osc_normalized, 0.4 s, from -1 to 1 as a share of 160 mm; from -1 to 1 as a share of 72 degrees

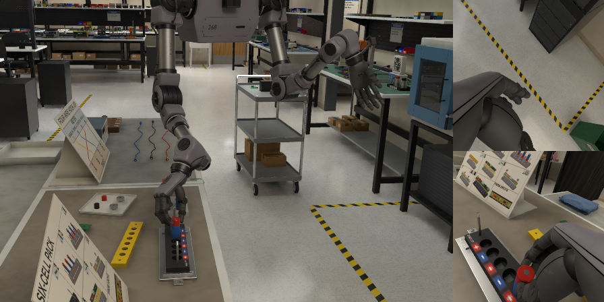R 496 -423 78, 38 2 -92, 10 -99 2, 19, tips 15 30 124, 22 65 125, 5 64 125, -12 43 56, -28 40 51. L 526 349 388, 81 -4 -58, 45 -61 66, 96, tips 15 12 123, 26 -105 124, 5 -106 125, -16 -106 122, -40 -102 103. Base. Camera 1660 -983 672, -81 51 -29, 53 85 2

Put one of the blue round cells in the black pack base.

[0.000, 0.001, -0.036, 0.000, 0.000, 0.000, 0.91, 0.000, 0.000, 0.000, 0.000, 0.000, 0.000, 0.000, 0.000, 0.000, 0.000, 0.000, 0.000, 0.000, 0.000, 0.000, 0.000, 0.000, 0.000, 0.000, 0.000, 0.000, -1.00, 0.000, 0.000, 0.000, 0.000, 0.000, 0.000, 0.000, 0.000, 0.000, 0.000, 0.000, 0.000, 0.000, 0.000, 0.000, 0.000, 0.000, 0.000]
